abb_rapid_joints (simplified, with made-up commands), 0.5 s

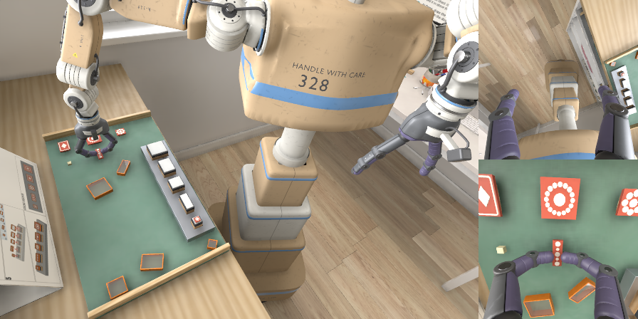R joints 54 105 -131 90 -13 8 -38, -3 -644 18, 0 0 -100, -43 90 0, 9, tips 0 -15 129, 0 12 130. L joints 135 -5 -107 85 -74 46 -90, 345 36 386, 0 0 -100, 0 -100 0, 126, tips 0 75 146, 0 -74 147. Torso joints 620. Base. Camera 670 -359 767, -66 17 -74, 10 98 15
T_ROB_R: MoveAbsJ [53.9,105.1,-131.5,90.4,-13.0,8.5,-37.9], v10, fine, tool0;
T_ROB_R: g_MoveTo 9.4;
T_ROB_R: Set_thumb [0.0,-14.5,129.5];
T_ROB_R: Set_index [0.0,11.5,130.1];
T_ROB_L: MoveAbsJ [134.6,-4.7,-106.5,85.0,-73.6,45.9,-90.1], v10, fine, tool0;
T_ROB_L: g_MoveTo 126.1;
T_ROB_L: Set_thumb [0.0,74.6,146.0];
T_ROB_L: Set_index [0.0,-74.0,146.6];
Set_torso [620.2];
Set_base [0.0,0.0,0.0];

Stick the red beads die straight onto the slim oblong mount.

T_ROB_R: MoveAbsJ [55.8,108.9,-127.7,93.4,-19.0,7.3,-40.4], v40, fine, tool0;
T_ROB_R: g_MoveTo 0.0;
T_ROB_R: Set_thumb [0.0,-9.5,127.5];
T_ROB_R: Set_index [0.0,3.9,126.7];
T_ROB_L: MoveAbsJ [134.5,-4.6,-106.5,85.2,-73.5,45.7,-90.0], v10, fine, tool0;
Set_torso [621.3];
